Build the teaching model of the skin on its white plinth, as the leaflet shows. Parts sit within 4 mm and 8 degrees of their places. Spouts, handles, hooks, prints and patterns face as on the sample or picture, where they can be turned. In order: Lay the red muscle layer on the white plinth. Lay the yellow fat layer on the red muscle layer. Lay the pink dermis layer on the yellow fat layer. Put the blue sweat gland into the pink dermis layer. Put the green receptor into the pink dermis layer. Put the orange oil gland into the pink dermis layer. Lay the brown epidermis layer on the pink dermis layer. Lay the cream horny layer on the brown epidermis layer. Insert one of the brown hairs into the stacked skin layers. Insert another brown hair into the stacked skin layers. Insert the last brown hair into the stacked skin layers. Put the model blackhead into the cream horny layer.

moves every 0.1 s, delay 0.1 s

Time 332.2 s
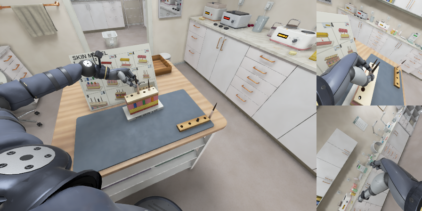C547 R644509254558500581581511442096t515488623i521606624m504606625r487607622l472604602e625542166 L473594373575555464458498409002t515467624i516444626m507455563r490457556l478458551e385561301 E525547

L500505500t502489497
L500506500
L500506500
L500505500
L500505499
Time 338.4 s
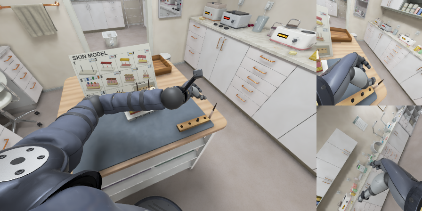C547 R644509254558500581581511442096t515488623i521606624m504606625r487607622l472604602e625542166 L550591353582556514517500402018t515477624i515430625m506456574r490460566l478461559e441590329 E525547

L517541494e517521489
L508538497500498500500e506518490
L503529499e501512492
L501517500
L499508500
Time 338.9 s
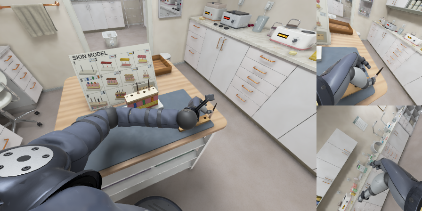C547 R644509254558500581581511442096t515488623i521606624m504606625r487607622l472604602e625542166 L561611350580556521526500403018t515477624i515430625m506456574r490460566l478461559e451600324 E525547

hold
hold
hold
L506503502
L513507504
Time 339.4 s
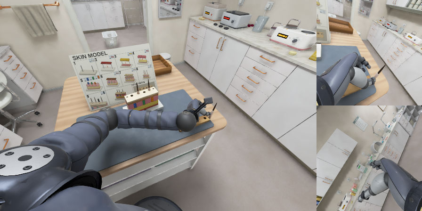C547 R644509254558500581581511442096t515488623i521606624m504606625r487607622l472604602e625542166 L561615350580556521526500403018t515477624i515430625m506456574r490460566l478461559e450601323 E525547

L518512505
L520513505
L515510504
L509506503501500500500
L504503502
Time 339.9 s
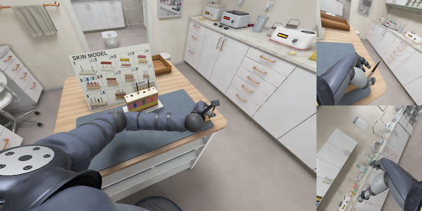C547 R644510254558500581581511442096t515488623i521606624m504606625r487607622l472604602e625542166 L570620352580556521526500403018t515477624i515430625m506456574r490460566l478461559e458603322 E525547

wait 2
Lt500496500i500503500
Lt500495500i500504500
Lt500495500
Lt500496500i500504500
Lt500496500i500504500
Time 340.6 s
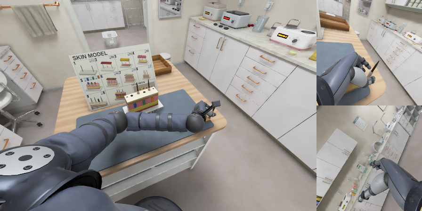C547 R644510254558500581581511442096t515488623i521606624m504606625r487607622l472604602e625542166 L571621353580556521526500403012t515472624i515433625m506457574r490460566l478461559e459603322 E525547

Li500504500
Lt500497500i500504500
Lt500496500i500504500
Li500504500
Lt500496500i500504500
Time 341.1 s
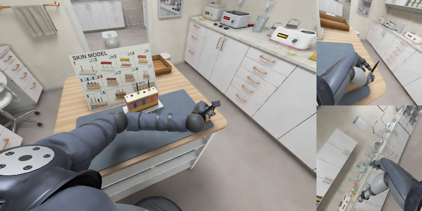C547 R644510254558500581581511442096t515488623i521606624m504606625r487607622l472604602e625542166 L571621353580556521526501403006t515468624i516438625m506457574r490460566l478461559e459603322 E525547

Lt500496500i501505500
Lt500500499i500501500
Lt500496498i501505498m500500499r500500499
Lt500491497i501509497m500500497r500500497l501500498
Lt501489497i502510496
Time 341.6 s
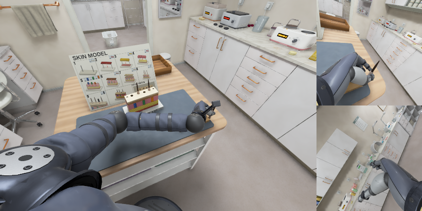C547 R644509254558500581581511442096t515488623i521606624m504606625r487607622l472604602e625542166 L571621353580556521526501403002t515466624i516441626m506456574r490460566l478461559e459603322 E525547

Lm500500497r500500497l501499497
Lt502489497i502510497m500500497r500500497
Li501510497m500500497l501500498
Lm500500497r500500497l500500498
L500499499m500500497l500500498
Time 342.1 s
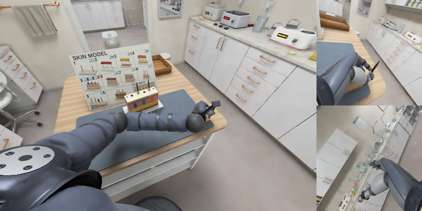C547 R644510254558500581581511442096t515488623i521606624m504606625r487607622l472604602e625542166 L571621353580556521526501403000t515464624i516442625m506456569r490459561l479460556e459603322 E525547

L500492500e501495504
L499485500m500500497r500499497l500499498e501492506
L494481501e496491507
L486479502m500500497l500499498
L471480504
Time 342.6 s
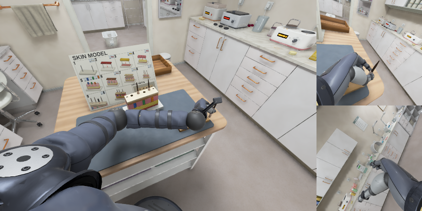C547 R644509254558500581581511442096t515488623i521606624m504606625r487607622l472604602e625542166 L570616353580556521525501403000t515464624i516442625m506456566r490459558l479459553e458600324 E525547

L459482506m500499498r500499499l500499498e461490506
L452483508e453486505
L451482508
L451482507r499499499
L452482507e451481496
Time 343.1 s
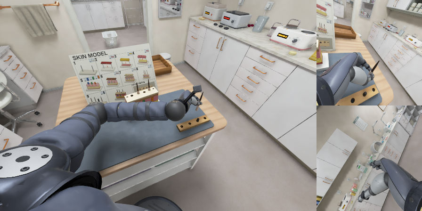C547 R644509254558500581581511442096t515488623i521606624m504606625r487607622l472604602e625542166 L551606356580556522526501403001t515464624i516442625m506455563r490458556l478458551e438595326 E525547

L452483507e450477493
L451482507e450475488
L451482507e450473484
L451482507e451470480
L451482507499500500500e451467475
